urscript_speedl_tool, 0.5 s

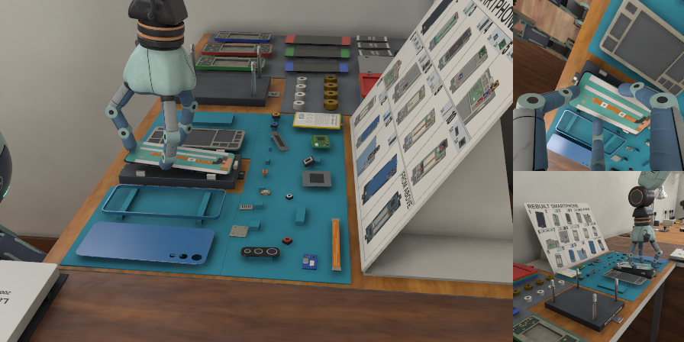R -141 359 743, -11 99 1, 99 11 -11, 66, tips 0 -39 144, 37 20 145, -37 20 145. Base. Camera 399, 0 47 88, 100 0 0

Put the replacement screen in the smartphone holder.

speedl(in_tool([0.003, 0.002, 0.019, 0.00, 0.00, 0.00]), a=5)
rq_move(163)
set_thumb([0.000, 0.000, 0.000])
set_index([0.000, 0.000, 0.000])
set_middle([0.000, 0.000, 0.000])
set_base([0.000, 0.000, 0.000])
